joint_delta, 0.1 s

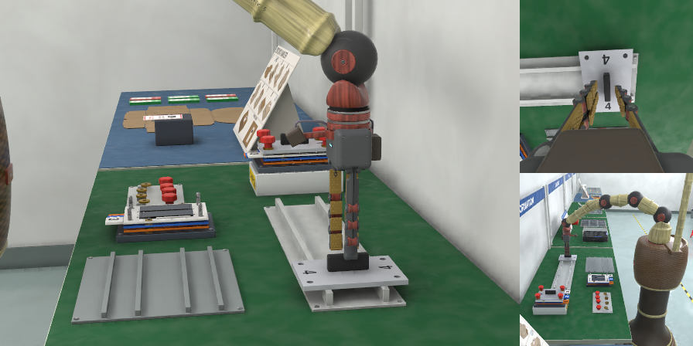R joints 24 65 24 37 0 54 -24, 750 -323 879, -1 1 -100, -1 -100 -1, 36. Torso joints 385. Base. Camera 469 -1563 1277, 12 97 -22, 99 -12 -2

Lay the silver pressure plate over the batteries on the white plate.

R502515497492500495498500 B500500500
